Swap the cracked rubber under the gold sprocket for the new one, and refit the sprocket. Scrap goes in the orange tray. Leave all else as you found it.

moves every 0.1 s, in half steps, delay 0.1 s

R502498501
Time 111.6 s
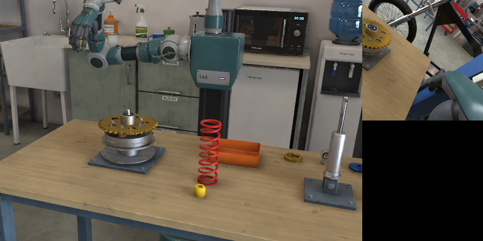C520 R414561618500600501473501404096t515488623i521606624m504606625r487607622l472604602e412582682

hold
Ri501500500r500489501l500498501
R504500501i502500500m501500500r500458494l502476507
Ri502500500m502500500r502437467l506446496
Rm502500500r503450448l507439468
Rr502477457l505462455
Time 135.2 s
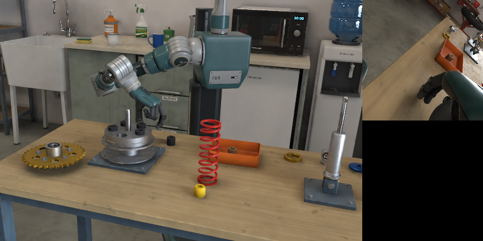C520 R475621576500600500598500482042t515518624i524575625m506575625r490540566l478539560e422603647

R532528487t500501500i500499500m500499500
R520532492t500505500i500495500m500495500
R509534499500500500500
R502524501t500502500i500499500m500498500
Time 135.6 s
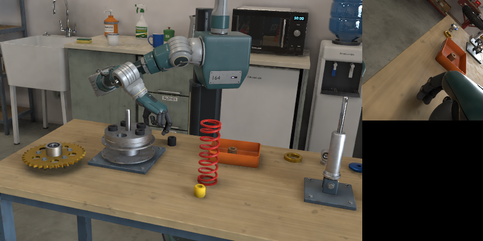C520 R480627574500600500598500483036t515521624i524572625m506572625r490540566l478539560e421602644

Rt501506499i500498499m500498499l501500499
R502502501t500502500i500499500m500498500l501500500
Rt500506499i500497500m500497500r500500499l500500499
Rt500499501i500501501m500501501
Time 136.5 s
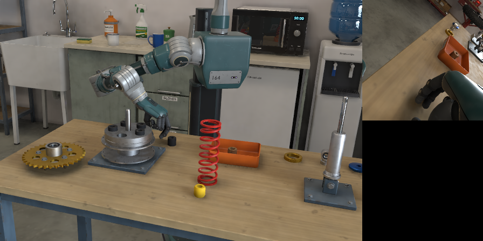C520 R480630574500600500598500483020t515529624i524565625m506565625r490540566l478539560e422603645

Rt500504500i500495500m500495500
Rt500504500i500495500m500495500
Rt500504500i500495500m500495500
Rt500504500i500495500m500495500
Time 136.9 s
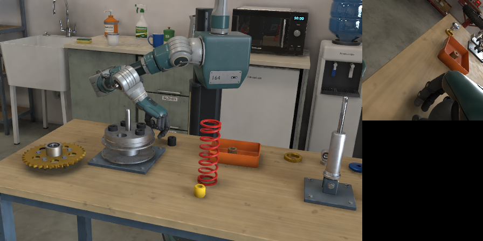C520 R480630574500600500598500483010t515534624i524559625m506559625r490540566l478539560e422603645

Rt500504500i500495500m500495500
Rt500504500i500495500m500495500
Rt499504500i500496500
Rt499504500
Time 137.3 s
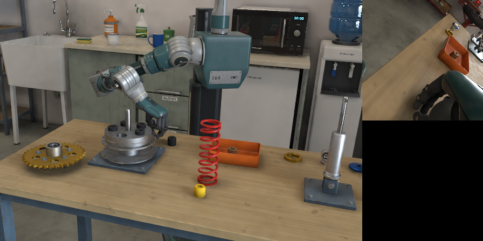C520 R480630574500600500598500483000t516538624i524553626m506552625r490540566l478539560e422603645

R502496501t500503499i499497499m500498499
R502490501t501511496i498494497m500495497r500500498l501500498
R502476501t502516494i498492497m499492496r500500497l501500497
R503464503t501507498i499497499m500497499r500500497
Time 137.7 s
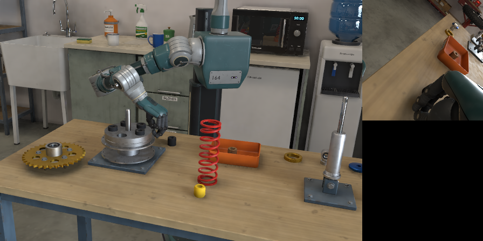C520 R480629574500600500598500483000t515541624i523550625m506550625r490540566l478539559e422602644

R503460503t500502500i500498500m500499500r500500497l501500497
R502464501t500502499r500500497
R502476501l500500498
Rt500503499i499499499r500501499l500501499
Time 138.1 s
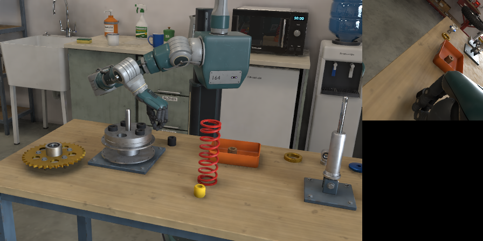C520 R480622574500600500598500483000t515541624i524550626m506550625r490540562l479539556e421601642

Rt500504499i499499499
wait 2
Rl500500501
Rt501504499r500500501
hold
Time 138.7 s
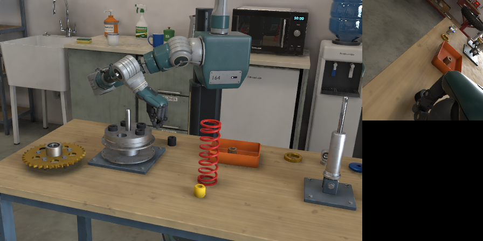C520 R480621574500600500598500483000t514540625i523548625m506550625r490541561l479540556e421601641

hold
Ri501501500
hold
Rt500503498l500499501
Ri500502500r500500501
hold
R503498499t500505499
R512500496500502500500t501500500i502509502m500504500e495488496
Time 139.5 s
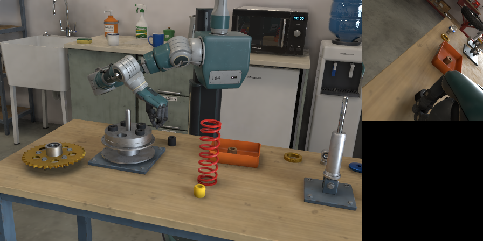C520 R480621574500600500598500483000t514540624i523548625m506549625r490540562l478539557e421601641

R525500489500506500500t500489501i502516502m500515501r500500502l501500502
R537502485500508500500t500481500i502522501m500518500l500500502
R542500480500510500500t500482500i501520499m500519500r500500502l500500502
R543502479500510500500i499513499r500500502
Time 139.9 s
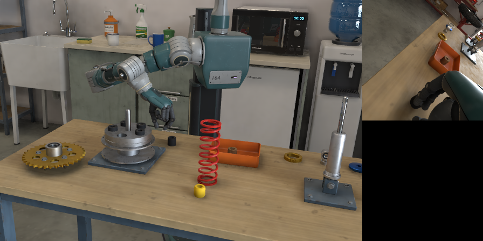C520 R485621571500600500598500479023t514527625i525565627m506565625r490540564l479539558e419597639

R543500479498512499500i499505499
R537500483498510499500
R529500489498506499500
R516500495500504500500t500498500i500502500m500502500
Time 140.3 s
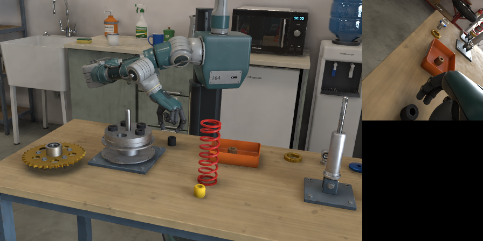C520 R493621567500600500596500472038t515520624i524573625m506573625r490540566l478539559e418590632

R506500500500502500500
hold
hold
hold
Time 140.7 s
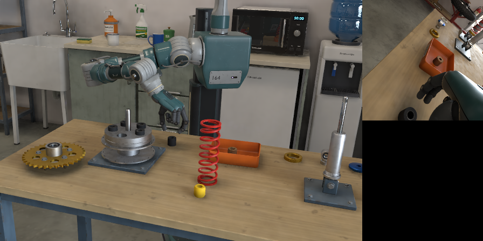C520 R494621567500600500596500471041t514518624i524575625m506575625r490540566l478539559e417588630

R501518503
R499536504t501503500i500497500m500497500
R499544504t501505500i500495500m500495500
R499536502i500495500m500495500
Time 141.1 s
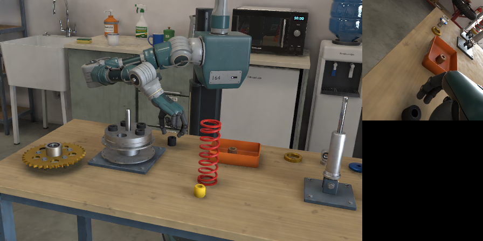C520 R494626567500600500596500471039t515520624i524573625m506574625r490540566l478539559e417590631

R502522501t500502500i500499500m500499500
Rt500508499i499497499m500497499r500500499l501500499
Rt499500500i500499500m500499500r499500500l501500501
Rt500505499i500496499m500496499r500500499l500500499
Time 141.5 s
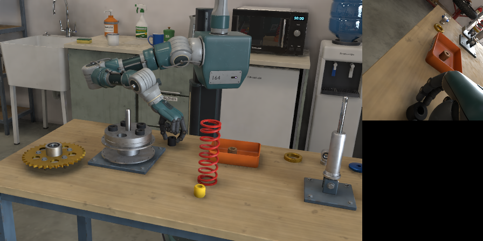C520 R494630567500600500596500471028t515526624i523569625m506570625r490540565l479539559e418591632

Rt501510498i500494499m500494499r500500497l500500498
Rt502517495i499491498m500491497
Rr500500497l501501497
Rt501516496i499490498m499492498r500500497
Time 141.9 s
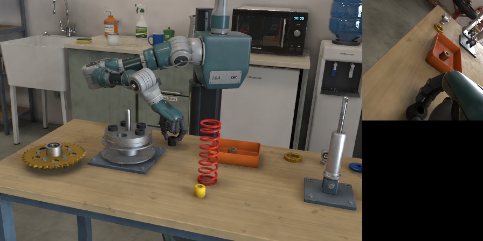C520 R494630567500600500596500471022t516529623i524567625m506566624r490540563l479539557e418591632

R501494503t501515496m499491497l501501498
R501488503r500500497l500500498
R502474501t501516495m500492497l500500498
R502462501r500501497l500500498
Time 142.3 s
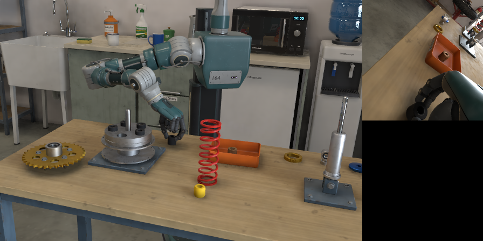C520 R494628567500600500596500471022t515529623i524566625m506565624r490540560l479540554e418591632

R502458501
R503466503l500501498
R503480503r499501499
hold
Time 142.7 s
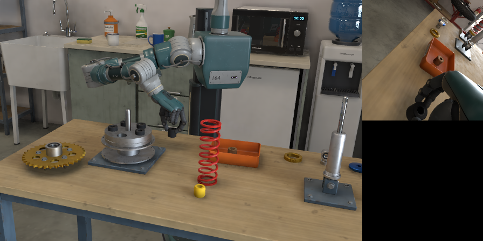C520 R494621567500600500596500471022t515529623i524566625m506566624r490541557l479541552e417590631

hold
Rr500501499
hold
R503490497
R506476489
R511462468500504500500
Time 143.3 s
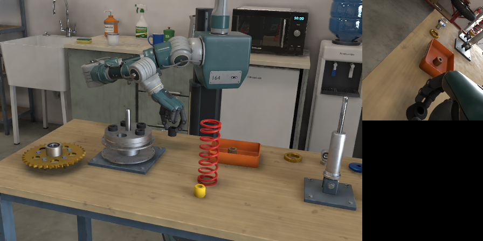C520 R494620567500600500596500471022t515529623i524566625m506566624r490543556l478541551e417589630

R518454439500506500500
R520452410500510500500
R515454391498510499500e518338420
R500454386498512499500e532366429
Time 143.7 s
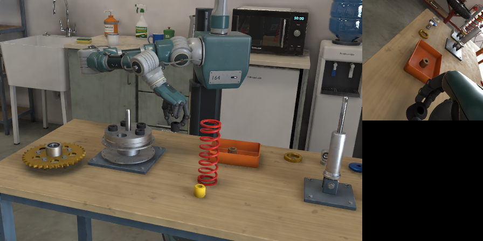C520 R497612556500600501594500467022t515529623i524565625m506566624r490543556l478541551e417570618

R481454386498512499500e534408442
R452454398498512499500
R424458418498512499500
R401466444498512499500
